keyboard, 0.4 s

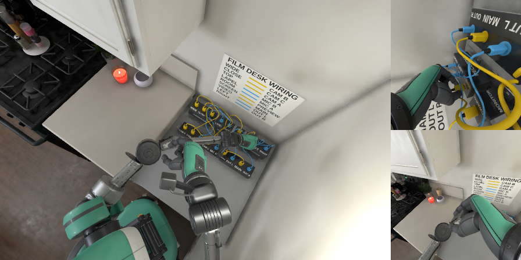R -28 521 135, -61 74 27, 41 0 91, 10, tips 15 29 124, 15 65 126, 6 43 74, -10 40 66, -22 39 59. L 362 937 325, 42 64 64, -83 -2 55, 4, tips 15 -35 124, 15 -64 126, 7 -45 63, -10 -44 55, -22 -42 50. Base. Camera 1028, 8 93 36, 100 -8 0

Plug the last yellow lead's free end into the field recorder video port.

L> d1 r2 s1 z7 thumb -4 39 15 index -6 -36 14 middle 0 1 9 ring 0 3 7 little 0 2 7
